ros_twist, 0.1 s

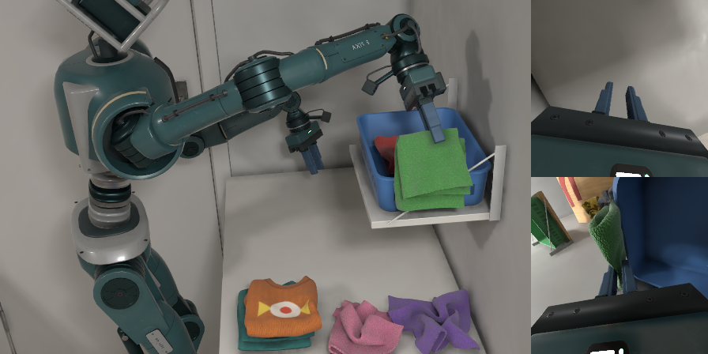R 566 -467 1242, 7 -65 -76, 19 75 -63, 10. L 542 179 868, 24 -28 -93, -75 -66 1, 24. Base. Camera -25 -1564 1845, 20 85 -48, 96 -27 -8

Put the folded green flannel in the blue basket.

right_twist: {linear: {x: 0.012, y: 0.025, z: -0.008}, angular: {x: 0.00, y: 0.00, z: 0.00}}
right_gripper: {position: 0.006}
left_twist: {linear: {x: 0.000, y: 0.000, z: 0.000}, angular: {x: 0.00, y: 0.00, z: 0.00}}
left_gripper: {position: 0.024}
cmd_vel: {linear: {x: 0.000, y: 0.000}, angular: {z: 0.00}}
